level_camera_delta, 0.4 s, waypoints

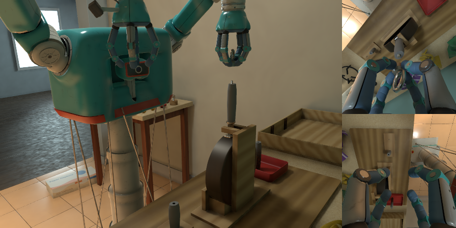R -82 50 629, -1 100 0, -3 0 100, 45, tips 0 -29 123, 29 0 123, 0 29 123, -29 0 123. L 159 70 751, 0 100 -1, 66 1 75, 15, tips 0 14 122, 14 0 121, 0 -14 122, -14 0 122. Base. Camera 500, -1 26 96, 100 4 0

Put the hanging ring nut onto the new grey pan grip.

R500500500500500500499t500500500i500500500m500500500r500500500 L500507500501490500485t500484491i479500487m500523486r522500486 B500500500
